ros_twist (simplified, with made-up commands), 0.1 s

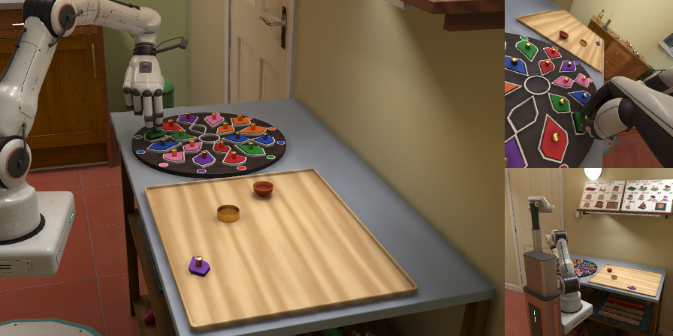R 383 416 58, 0 0 -100, 3 -100 0, 5, tips 21 53 177, 33 79 178, 8 79 178, -14 61 79, -31 59 72. Base. Camera 508 -1400 789, 8 90 -43, 100 -8 2

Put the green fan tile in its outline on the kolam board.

twist: {linear: {x: -0.003, y: 0.006, z: -0.005}, angular: {x: 0.00, y: 0.00, z: 0.13}}
gripper: {position: 0.000}
thumb: {thumb_x: 0.000, thumb_y: 0.000, thumb_z: 0.000}
index: {index_x: 0.000, index_y: 0.000, index_z: 0.000}
middle: {middle_x: 0.000, middle_y: 0.000, middle_z: 0.000}
ring: {ring_x: 0.000, ring_y: 0.000, ring_z: 0.000}
little: {little_x: 0.000, little_y: 0.000, little_z: 0.000}
cmd_vel: {linear: {x: 0.000, y: 0.000}, angular: {z: 0.00}}
